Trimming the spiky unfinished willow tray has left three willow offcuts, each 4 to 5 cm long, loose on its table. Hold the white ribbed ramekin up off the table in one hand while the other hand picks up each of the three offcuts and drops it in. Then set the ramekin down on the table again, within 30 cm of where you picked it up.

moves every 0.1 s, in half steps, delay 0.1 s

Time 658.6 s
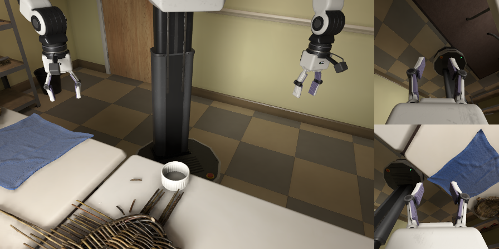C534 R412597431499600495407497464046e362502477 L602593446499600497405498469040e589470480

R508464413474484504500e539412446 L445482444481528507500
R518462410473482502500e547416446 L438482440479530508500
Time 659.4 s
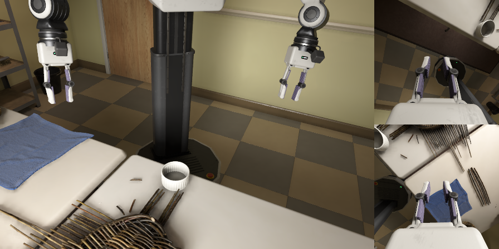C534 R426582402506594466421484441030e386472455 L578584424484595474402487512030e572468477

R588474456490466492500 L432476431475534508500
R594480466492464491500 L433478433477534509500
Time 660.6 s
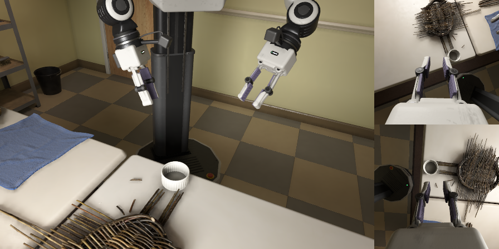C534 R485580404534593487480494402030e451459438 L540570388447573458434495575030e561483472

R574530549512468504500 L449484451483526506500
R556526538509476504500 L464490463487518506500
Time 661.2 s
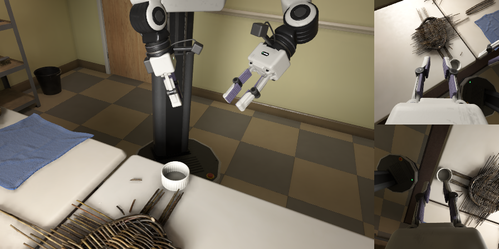C534 R498585413532595499497500400030e468462440 L532567381438567459445500583030e561493470

hold
hold
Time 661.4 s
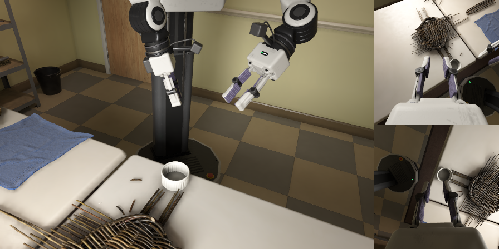C534 R498585413532595499498500400030e468462440 L532567381438567459445500583030e561493470

hold
hold
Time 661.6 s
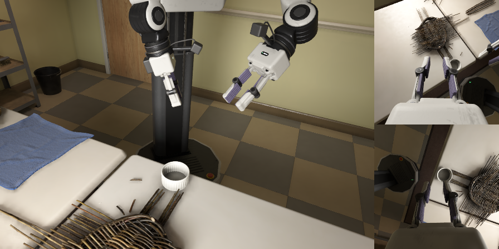C534 R498585413532595499498500400030e468462440 L532567381438567459445500583030e561493470

R497504495 L499504494
R496504493 L498506492
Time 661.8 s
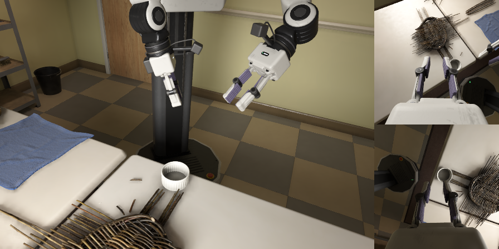C534 R498585413532595499498500400030e468462439 L532567381438567459445500583030e561493470

R498504492 L498506492
R499504494
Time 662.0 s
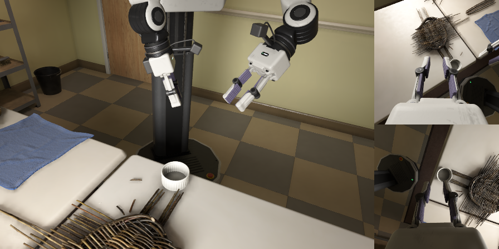C534 R497585413532595499498500400030e467462439 L532568380438567459445500583030e561493470

hold
hold
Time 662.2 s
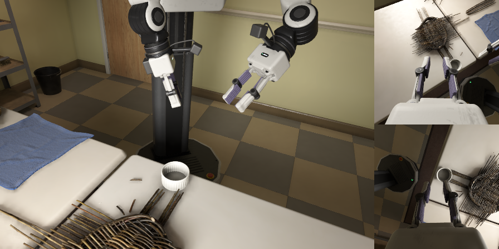C534 R497585413532595499498500400030e467462439 L532568380438567459445500583030e561494470

hold
R498506497 L497506495
R498514497e509508504 L499514494e505506501
R500526496e510520505 L499528494e505518501
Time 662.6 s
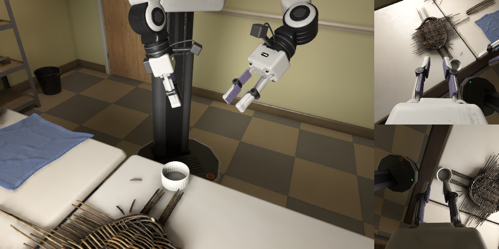C534 R497586413532595499498500400030e467463439 L532568380438567459445500583030e561494470

R500538496e510532505 L500540496e505530501
R500548496e510540505 L500548496e505538501
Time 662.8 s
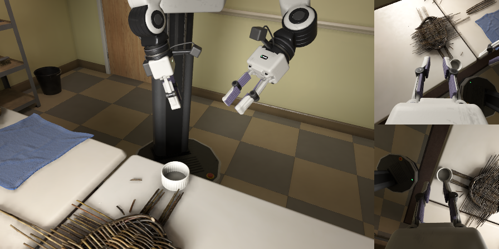C534 R497589413532595499498500400030e467466439 L532571380438567459445500583030e561498470

R498558497e511550503 L500558496e505546501
R498560497e510552501 L500562496e506550499
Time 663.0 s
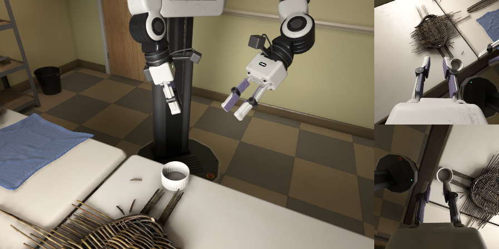C534 R497593413532595499498500400030e468472439 L532575380438567459445500583030e561503470

R498554497e511548503 L497556495e504546500
R498550497e509544504 L498550497e504540500
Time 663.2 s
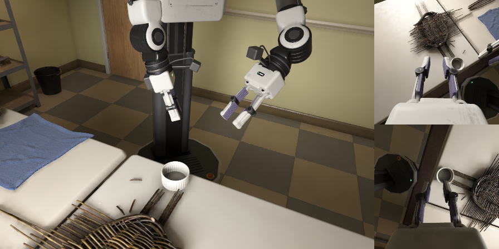C534 R497599412532595499498500400030e468477438 L532581380438567459445500583030e561508470

R499548498e510542505 L498548497e504540500
R499550498e510544505 L500550496e505540501
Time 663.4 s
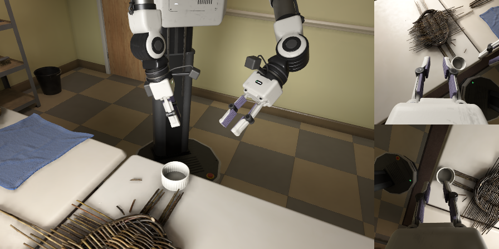C534 R497604412532595499498500400030e468481438 L532586380438567459445500583030e561513470

R501550497e510544505 L500552496e505544501
R500550496e509544504 L500552496e505542501
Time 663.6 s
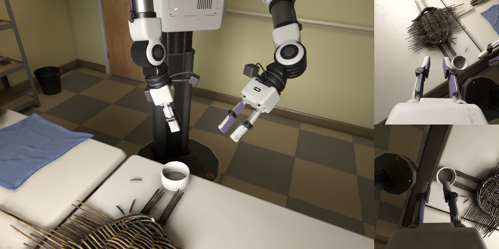C534 R497608413532595499498500400030e468486439 L532591380438567459445500583030e561518470

R500548496e509542504 L500548496e505538501
R498544497e508538505 L498544497e504536500
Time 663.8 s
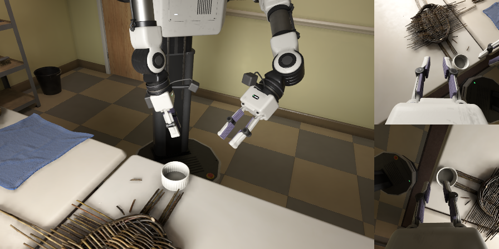C534 R498613412532595499498500400030e468491438 L532595380438567459445500583030e561522470

R498544497e508540505 L498544497e503536501
R499550498e508544505 L498550497e504542500
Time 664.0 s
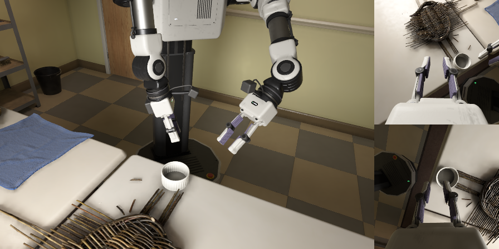C534 R497617412532595499498500400030e468495439 L532599380438567459445500583030e561526470

R499552498e509546504 L500552496e504544500
R499552498e509544504 L500552496e504544500
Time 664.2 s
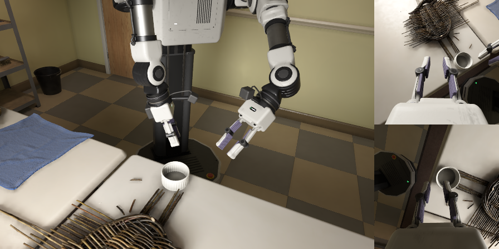C534 R497622413532595499498500400030e468500439 L532604380438567459445500583030e561531470

R498546497e508540505 L500548496e504540500
R498546497e508542505 L498548497e504540500
